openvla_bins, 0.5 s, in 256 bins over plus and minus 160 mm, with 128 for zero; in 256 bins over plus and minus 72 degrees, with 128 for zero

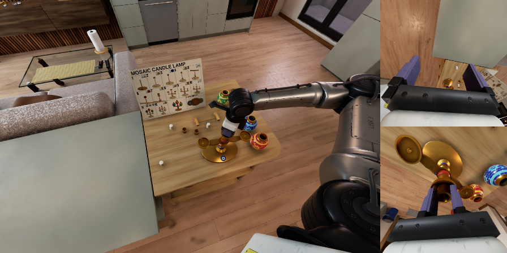R 167 16 621, 0 54 84, 50 -73 47, 29. L -405 236 218, 0 54 84, -35 -79 51, 94. Base. Camera 756, 0 -54 -84

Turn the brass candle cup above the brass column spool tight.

128 128 128 128 178 206 0 128 128 128 128 128 128 255 128 128 128
